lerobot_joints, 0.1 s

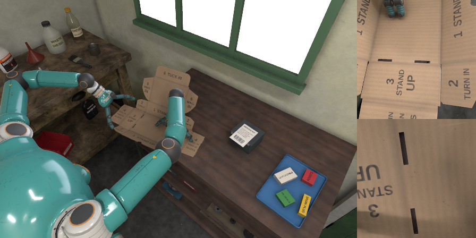R joints 107 26 -72 45 91 -94 -56, 610 -55 818, -16 0 -99, -12 99 2, 126, tips 0 -102 125, 12 101 130, -12 103 128. L joints 83 88 -57 118 103 -49 58, 504 182 904, 27 -54 -80, -96 -23 -17, 126, tips 0 94 133, 12 -92 135, -12 -92 135. Torso joints 395. Base. Camera 111 -556 1735, 48 45 -75, 64 -76 -4
{"right_j1.pos": 107.4, "right_j2.pos": 26.4, "right_j3.pos": -71.5, "right_j4.pos": 44.5, "right_j5.pos": 90.9, "right_j6.pos": -94.4, "right_j7.pos": -55.9, "right_grip.pos": 100, "right_thumb_x.pos": 0.0, "right_thumb_y.pos": -102.0, "right_thumb_z.pos": 125.4, "right_index_x.pos": 11.5, "right_index_y.pos": 101.1, "right_index_z.pos": 129.6, "right_middle_x.pos": -11.5, "right_middle_y.pos": 103.1, "right_middle_z.pos": 127.9, "left_j1.pos": 82.8, "left_j2.pos": 88.3, "left_j3.pos": -57.0, "left_j4.pos": 118.5, "left_j5.pos": 102.5, "left_j6.pos": -48.9, "left_j7.pos": 57.7, "left_grip.pos": 100, "left_thumb_x.pos": 0.0, "left_thumb_y.pos": 93.7, "left_thumb_z.pos": 132.7, "left_index_x.pos": 11.5, "left_index_y.pos": -92.1, "left_index_z.pos": 135.2, "left_middle_x.pos": -11.5, "left_middle_y.pos": -92.0, "left_middle_z.pos": 135.3, "t1.pos": 395.5, "forward.pos": 0.0, "left.pos": 0.0, "turn_left.pos": 0.0}

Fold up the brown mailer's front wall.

{"right_j1.pos": 106.1, "right_j2.pos": 27.2, "right_j3.pos": -71.1, "right_j4.pos": 43.5, "right_j5.pos": 91.6, "right_j6.pos": -95.0, "right_j7.pos": -56.0, "right_grip.pos": 100, "right_thumb_x.pos": 0.0, "right_thumb_y.pos": -99.4, "right_thumb_z.pos": 127.2, "right_index_x.pos": 11.5, "right_index_y.pos": 102.2, "right_index_z.pos": 128.5, "right_middle_x.pos": -11.5, "right_middle_y.pos": 101.4, "right_middle_z.pos": 128.9, "left_j1.pos": 76.7, "left_j2.pos": 91.7, "left_j3.pos": -55.6, "left_j4.pos": 117.2, "left_j5.pos": 109.6, "left_j6.pos": -39.7, "left_j7.pos": 61.1, "left_grip.pos": 100, "left_thumb_x.pos": 0.0, "left_thumb_y.pos": 101.7, "left_thumb_z.pos": 125.7, "left_index_x.pos": 11.5, "left_index_y.pos": -102.1, "left_index_z.pos": 128.2, "left_middle_x.pos": -11.5, "left_middle_y.pos": -102.0, "left_middle_z.pos": 128.3, "t1.pos": 394.9, "forward.pos": 0.1, "left.pos": -0.1, "turn_left.pos": 0.0}
